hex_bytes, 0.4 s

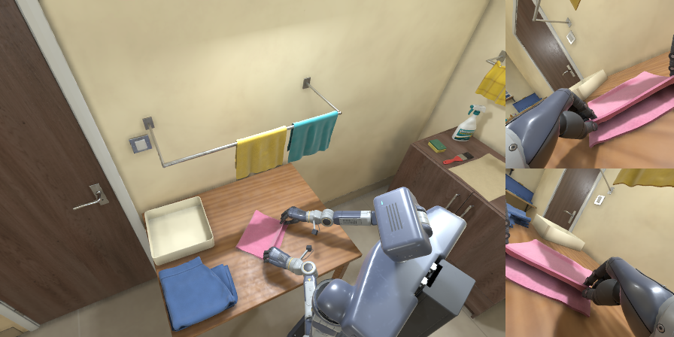R 162 1343 902, -58 81 8, -75 -57 34, 0, tips 16 41 125, 22 55 127, 2 49 126, -13 47 122, -27 49 110. L 78 1342 716, -44 81 39, 75 57 -34, 0, tips 15 -38 126, 21 -53 126, 3 -51 127, -12 -47 122, -28 -49 109. Base. Camera 2159, 0 72 70, 100 0 0

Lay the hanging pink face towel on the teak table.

7EE7758007F77FE803FFF80080080080080080080080080080080080080080080081387E80B80180F815FFF800800800800800800800800800800800800800800800800800800
